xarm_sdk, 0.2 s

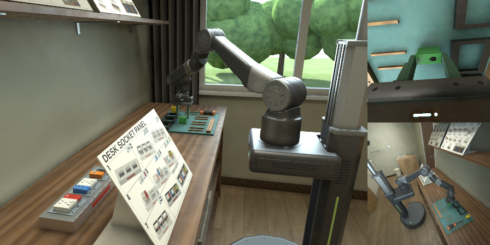R 548 -486 56, 0 0 -100, 100 1 0, 50. Base. Camera 216 1038 541, 20 -93 -32, -98 -21 0
arm.set_servo_cartesian([547.6, -486.5, 55.6, -179.9, 0.2, 90.3])
arm.set_gripper_position(383)
base.move(0.0, 0.0, 0.0)

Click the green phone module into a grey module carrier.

arm.set_servo_cartesian([548.0, -486.0, 55.4, -179.9, 0.2, 90.4])
arm.set_gripper_position(73)
